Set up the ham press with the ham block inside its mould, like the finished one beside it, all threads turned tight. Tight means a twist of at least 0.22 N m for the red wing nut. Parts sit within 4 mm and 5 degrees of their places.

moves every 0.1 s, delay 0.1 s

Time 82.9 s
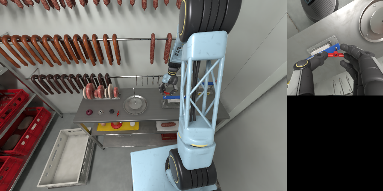C550 R547675408495599490412500547047t500466676i530523677m500537678r470528678e537524334

R498507496
R500506499
R500506500
R500506500
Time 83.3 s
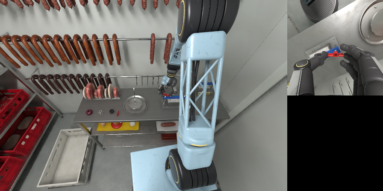C550 R546678406495599490412500547047t500466676i530523677m500537678r470528678e536524335

R500506499
R500504500
R500502500
R500500500
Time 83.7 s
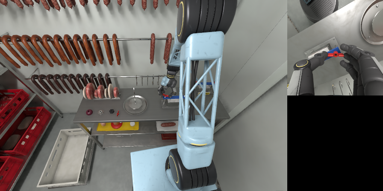C550 R546680406495599490412500547047t500466676i530523677m500537678r470528678e536525336

hold
hold
R500504500
R500507500t500504499m500493499
R500507500t500501500m500498500
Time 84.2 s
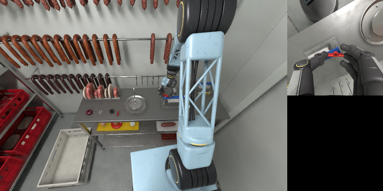C550 R546680406495599491412500547047t500466676i530523677m500537678r470528678e536525337

Rt500499500m500501500
Ri500501500r500501500
Rt500499500i500502500m500501500r500502500
Rt500499500i500502500
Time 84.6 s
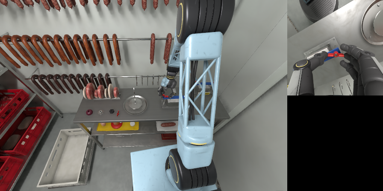C550 R546682406495599490412500547050t500465676i530523677m500538678r470528678e536526338

Rt500496500i500504500m500503500r500504500
Rt500493500i500509500m500506500r500509500
Rt500494500i500512501m500505500
Rt500497500i500510501m500502500
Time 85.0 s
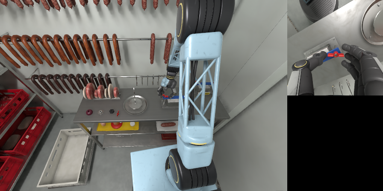C550 R546682406495599490412500547060t500459676i530532678m500543678r470537678e536526338

R500499501501500500500
R501499510506500498500t500497500i500506500m500503500r500504500
R500498518509500495500t500496500i500506500r500505500
R493498521508500496500t500496500m500502500
